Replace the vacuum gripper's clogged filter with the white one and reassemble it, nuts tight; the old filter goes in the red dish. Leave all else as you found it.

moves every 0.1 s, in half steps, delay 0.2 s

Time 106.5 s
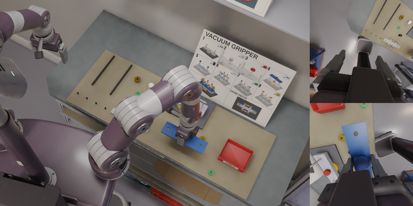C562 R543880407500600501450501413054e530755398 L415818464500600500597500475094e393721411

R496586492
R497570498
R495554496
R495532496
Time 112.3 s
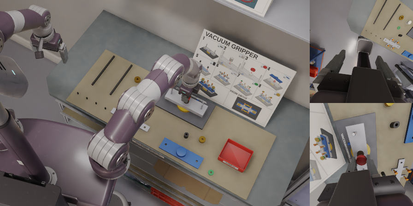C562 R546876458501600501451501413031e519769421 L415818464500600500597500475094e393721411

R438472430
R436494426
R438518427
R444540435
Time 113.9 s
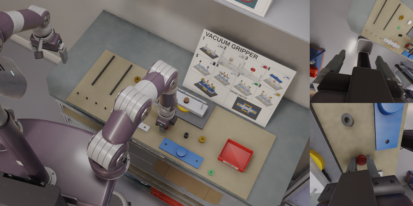C562 R525904434500600500451500413031e516779421 L415818464500600500597500475094e393721411

hold
hold
hold
R498494499
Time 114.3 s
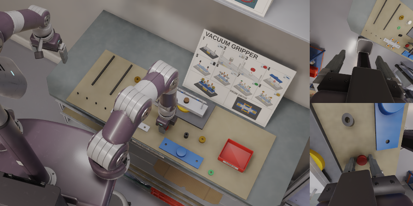C562 R525904434500600500451500413043e516779421 L415818464500600500597500475094e393721411

R498468499
R498436499
R500410500
R503398502
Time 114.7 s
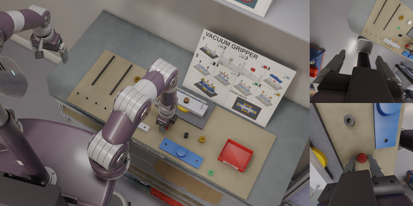C562 R525895434500600500451500413043e515772420 L415818464500600500597500475094e393721411

R516400518
R533412536499500502493
R549440557
R562468573
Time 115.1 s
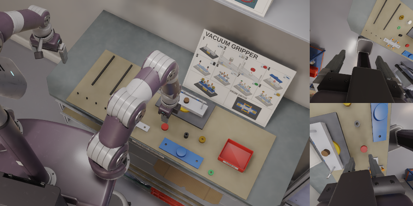C562 R530874440500600500451501413036e513755415 L415818464500600500597500475094e393721411

R567488579
R564500577
R552512559501500498500
R534520540
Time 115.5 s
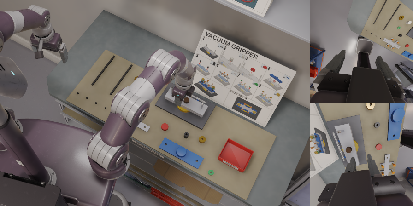C562 R543873456499600499451499413036e517762419 L415818464500600500597500475094e393721411

R517512521
R503502505
hold
hold
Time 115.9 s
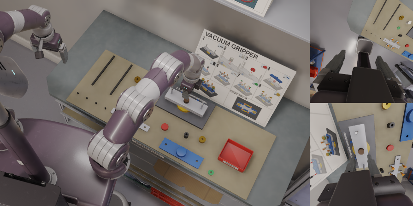C562 R548876461500600500451499413036e519769422 L415818464500600500597500475094e393721411

hold
R498530499
R498558499
R498564499
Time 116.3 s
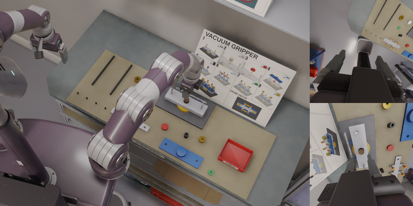C562 R548878461500600500451500413036e520771422 L415818464500600500597500475094e393721411

R498556499
R498536496
R498518496
R497506498
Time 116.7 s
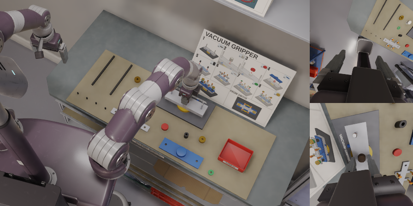C562 R548891461500600500451500413036e521782424 L415818464500600500597500475094e393721411

hold
hold
R498498499500500500482
hold
hold
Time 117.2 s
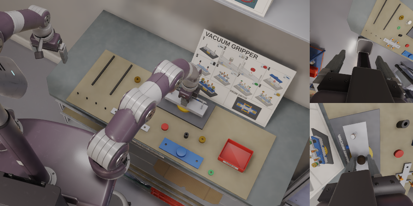C562 R548892461500600500451500413028e521783424 L415818464500600500597500475094e393721411

hold
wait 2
R498466499
R500434497
R507416485
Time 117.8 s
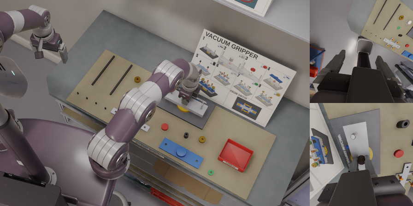C562 R548889461500600500451500413023e521780423 L415818464500600500597500475094e393721411

R518412471
R536426452
R551450433
R558474424
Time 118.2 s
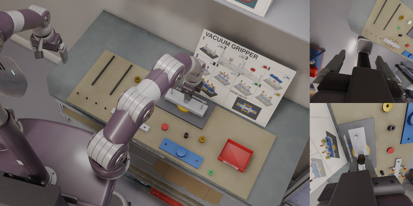C562 R552873457500600501451501413023e522765417 L415818464500600500597500475094e393721411

R562490419
R563496417
R562498416
R562498416
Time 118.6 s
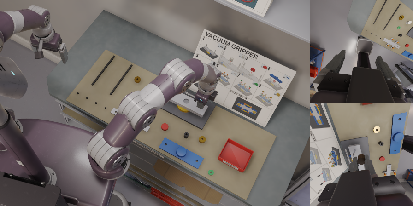C562 R567869438500600500451500413023e530761407 L415818464500600500597500475094e393721411

R562498416
R562498419
R562498419
R562506419
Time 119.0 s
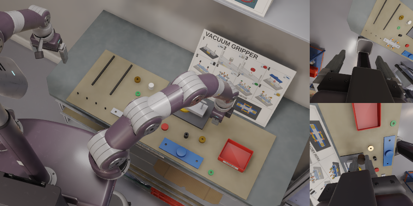C562 R579869422499600500451500413023e538763396 L415818464500600500597500475094e393721411

R559518422
R549542435
R537562447
R522564469
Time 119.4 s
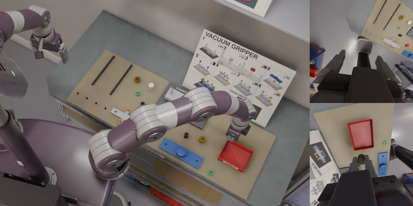C562 R594874404499600500451500413023e546771386 L415818464500600500597500475094e393721411

R507554488
R499530494
R497508498
hold
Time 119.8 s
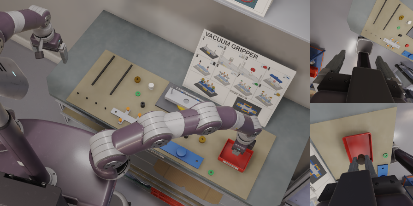C562 R598885400499600500451500413023e549781384 L416818464500600500597500475094e393721411

hold
hold
hold
R497524500
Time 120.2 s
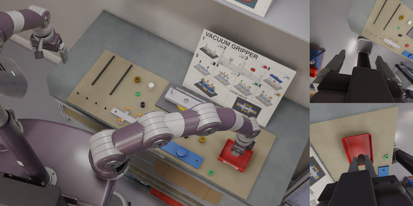C562 R598886400500600500451500413023e549781384 L415818464500600500597500475094e393721411

R497552500
R498558499
R498550499
R497532498
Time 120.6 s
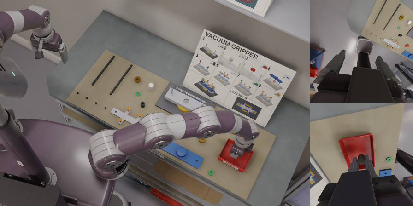C562 R598896400499600500451499413023e549790385 L416818464500600500597500475094e393721411

R498516499
hold
R496502499
hold
